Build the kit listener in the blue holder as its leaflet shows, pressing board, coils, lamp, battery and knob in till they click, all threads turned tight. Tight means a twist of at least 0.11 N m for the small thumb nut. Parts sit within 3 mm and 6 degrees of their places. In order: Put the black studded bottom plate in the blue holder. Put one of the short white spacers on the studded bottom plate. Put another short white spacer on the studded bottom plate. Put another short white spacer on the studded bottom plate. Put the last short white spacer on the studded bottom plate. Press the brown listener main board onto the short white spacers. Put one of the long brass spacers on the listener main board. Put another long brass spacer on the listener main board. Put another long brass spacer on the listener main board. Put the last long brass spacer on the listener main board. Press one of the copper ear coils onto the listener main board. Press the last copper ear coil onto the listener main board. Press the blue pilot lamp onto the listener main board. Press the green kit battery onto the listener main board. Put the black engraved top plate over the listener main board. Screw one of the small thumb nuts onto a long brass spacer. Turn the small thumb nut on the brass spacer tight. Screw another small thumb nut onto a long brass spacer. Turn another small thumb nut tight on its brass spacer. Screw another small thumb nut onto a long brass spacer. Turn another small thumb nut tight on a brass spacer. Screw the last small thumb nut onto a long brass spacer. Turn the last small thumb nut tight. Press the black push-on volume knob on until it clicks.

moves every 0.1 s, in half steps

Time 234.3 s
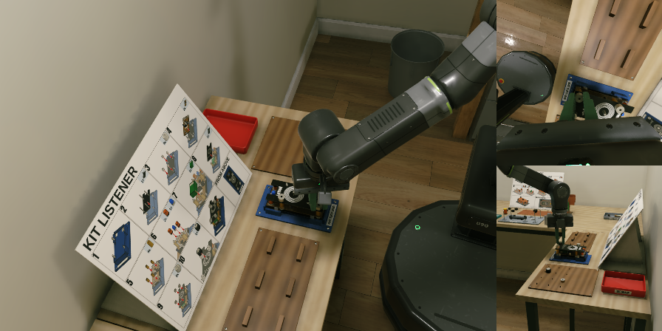C551 R521735410500600500400500503014e597625419

R503498499500620500500
R503498499499618502500
R503498499499610502500
R503498499500570500500
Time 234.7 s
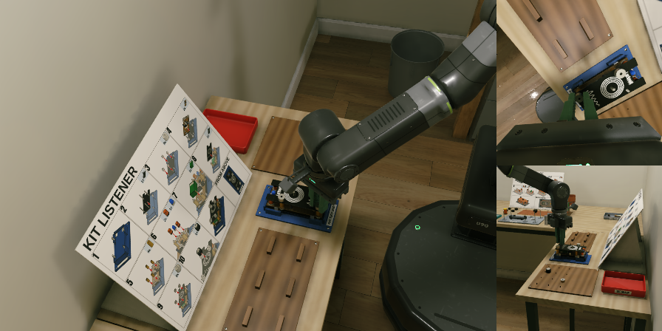C551 R521735410500600500439500579014e597624420

hold
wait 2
R502498501500500500510
R502498501500500500507
hold
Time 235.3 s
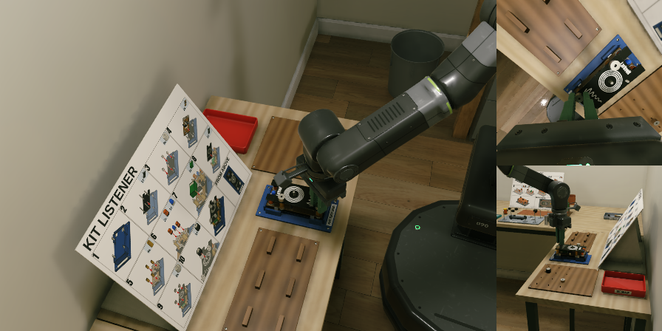C551 R521735410500600500448500585014e597625420

hold
hold
hold
R503498499500472500500
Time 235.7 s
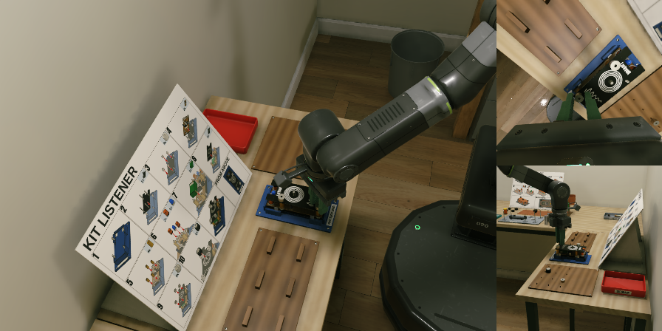C551 R521735410500600500445500584021e597625419

R503498499500426500500
R502498501500394500500
R502500501500382500500
R502500501498380499500
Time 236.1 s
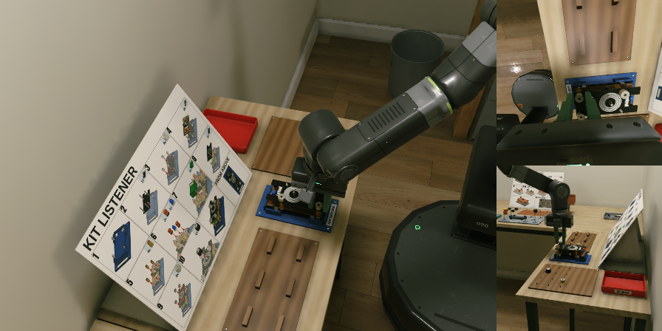C551 R521736410500600500402500520021e597625419

R504498502498382499500
R502498501500382500500
R503498499500382500500
R503498499500382500500
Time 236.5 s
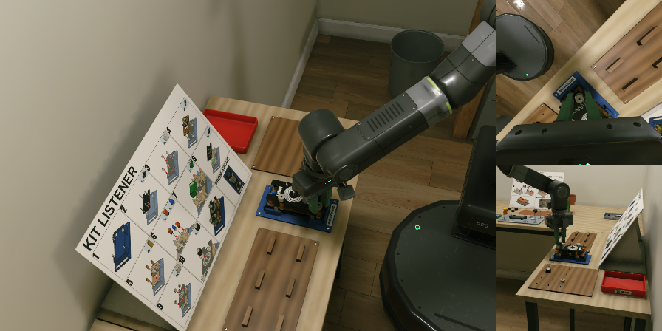C551 R521735410500600500423500436021e597625420

R502498501500380500500
R502498501500380500500
R502500501500382500500
R502498501500382500500
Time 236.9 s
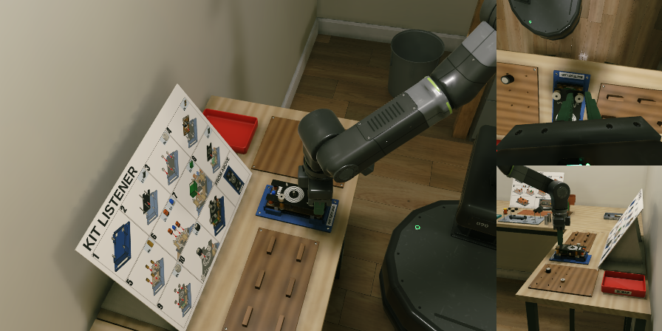C551 R521735410500600500491500400021e597625420

R502498501500382500500
R502498501500382500500
R502500501500382500500
R503498499500380500500
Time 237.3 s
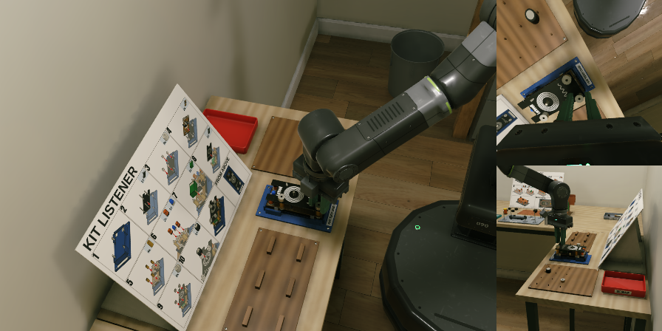C551 R521736410500600500579500439021e597625420

R503498499500380500500
R502498501500382500500
R502500501500382500500
R502498501499408502479
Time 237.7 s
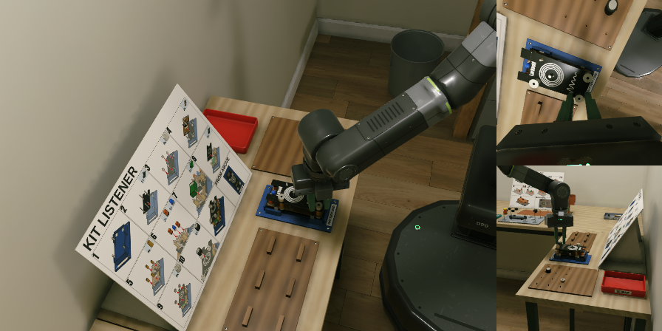C551 R521736410500600500598500522021e597625420

R502498501499456502500
hold
hold
R503498499500500500500
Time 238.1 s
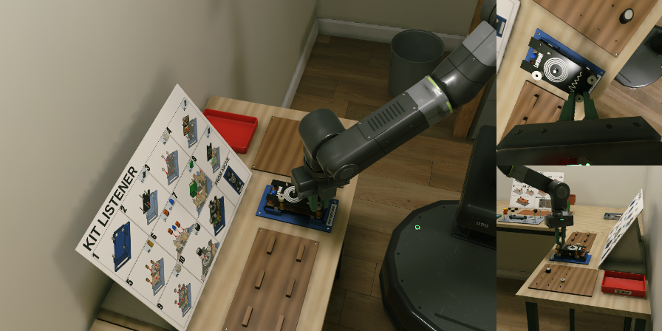C551 R521735410500600500595500532015e597624420

hold
R503498499500526500500
R503498499500572500500
R503498499500604500500
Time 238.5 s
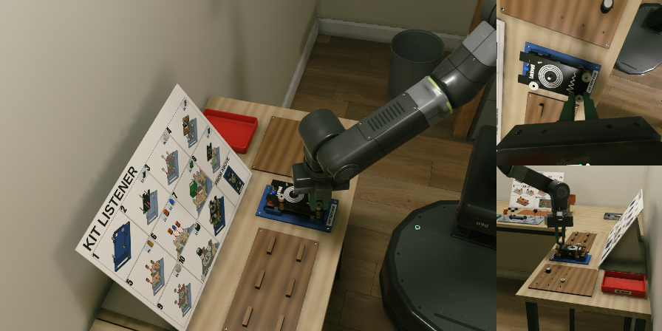C551 R521735410500600500600500497015e597624420

R503498499500614500500
R503498499500616500500
R503498499500616500500
R502498501498616499500
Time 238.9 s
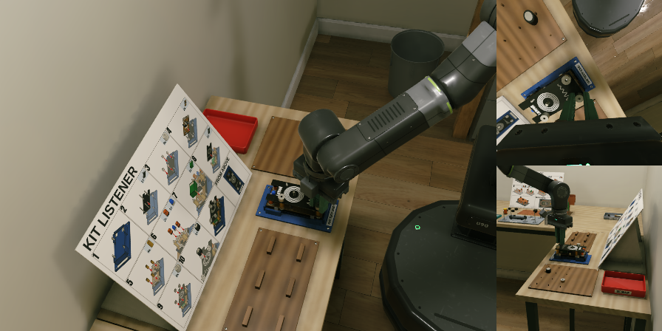C551 R521735410500600500562500421015e597624419

R502498501498614499500
R503498499500614500500
R503498499500616500500
R503498499500616500500
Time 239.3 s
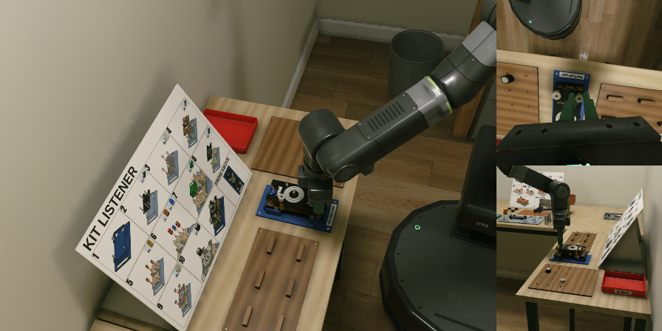C551 R521735410500600500480500402015e597625420

R502498501500616500500
R502498501500616500500
R502498501500616500500
R502498501499616502500
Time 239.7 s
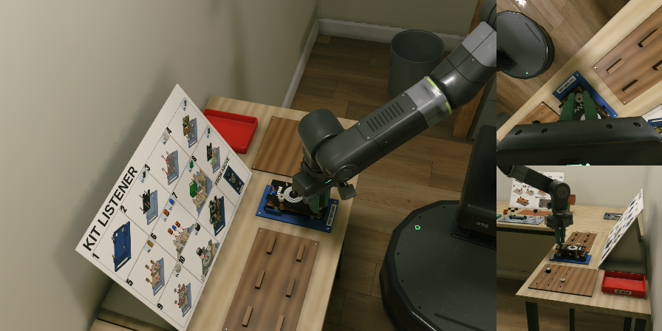C551 R521735410500600500412500452015e597625420

R502498501499616502500
R503498499500592500500
R503498499500546500500
hold
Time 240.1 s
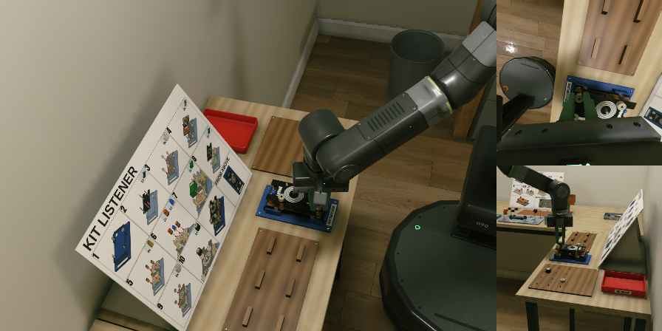C551 R521735410500600500400500502015e597625420

R504498502
hold
R504498502500524500500
R504498502500566500500
R504498502500570500500
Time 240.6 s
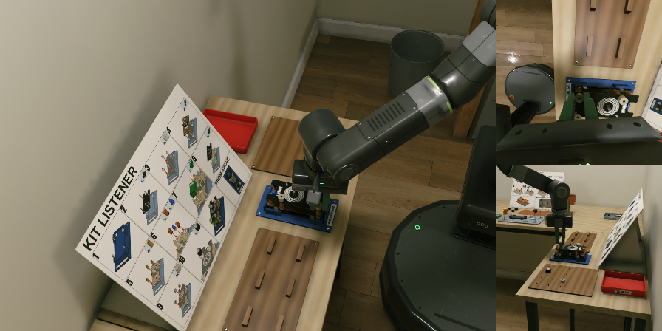C551 R521735410500600500403500525015e597624420

R504498502500538500500
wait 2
R503498499500500500510
R503498499500500500507
hold
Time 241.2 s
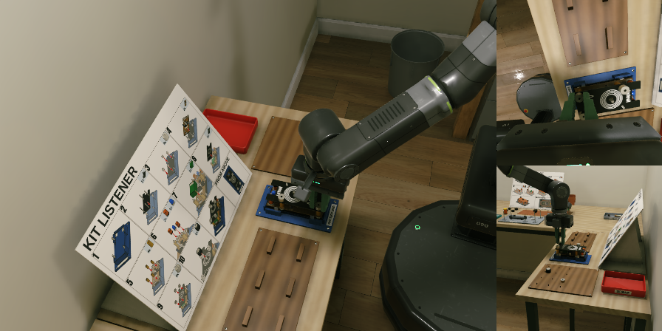C551 R521735410500600500409500541014e597624420

hold
hold
hold
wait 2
R501482503
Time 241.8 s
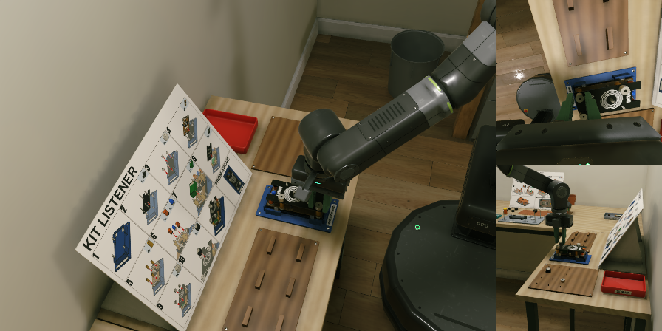C551 R521735410500600500409500540021e597624420

R502464505500496500500
R503462514500478500500
R502470527500460500503
R500484541500442500500
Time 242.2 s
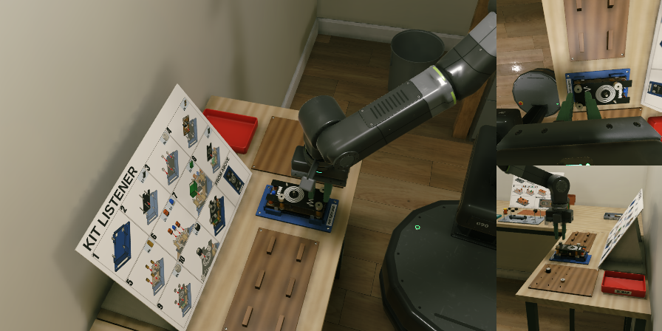C551 R521728413500600500403500525021e601622422

R501496550500430500500
R502504553500424500500
R502504553500422500500
R502504553500422500500
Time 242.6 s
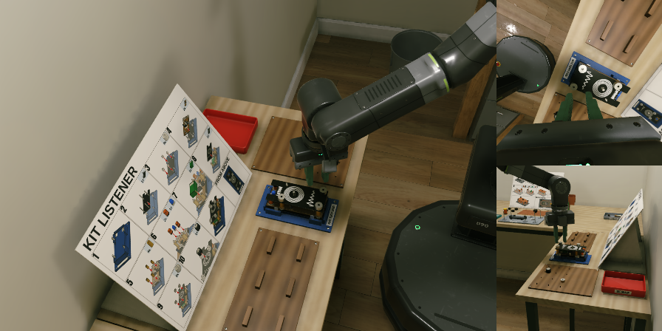C551 R521729425500600499405500470024e600622426

R502504553502422501500
R502504553502422501500
R500502552500424500500
R500502552500424500500
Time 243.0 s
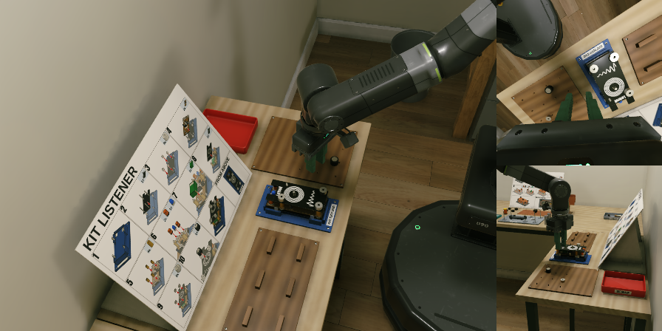C551 R521730436500600500437500423024e599622431

R500504552502422501500
R502504553502422501500
R503504551500422500500
R501504550500422500500
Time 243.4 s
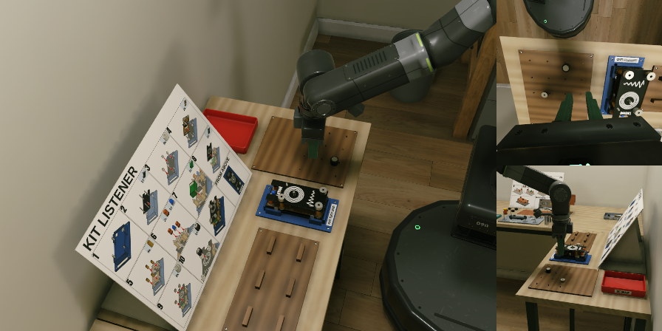C551 R521731448500600500491500400024e598622435

R500504552500424500500
R502502553502424501500
R502502553502422501500
R501504550500422500500
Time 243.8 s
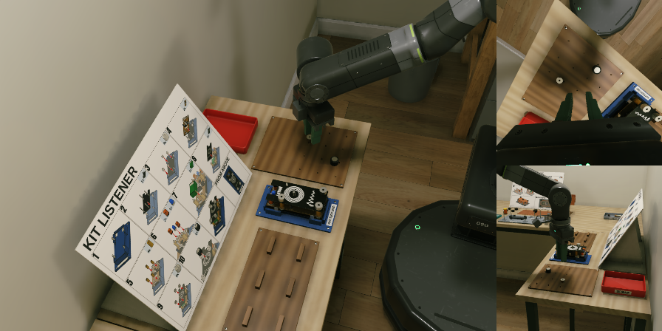C551 R521732459500600500547500412024e597623440

R501506550500424500500
R501516546502430501500
R501526539502440501500
R501534524500464500500
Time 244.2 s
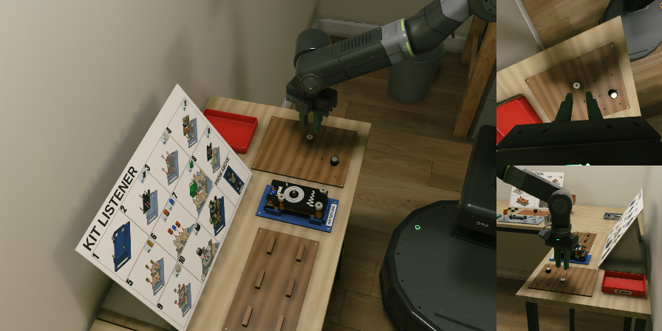C551 R521735468500600500582500443024e593625444

R500536511500484500500
R501522503
R503506499
hold
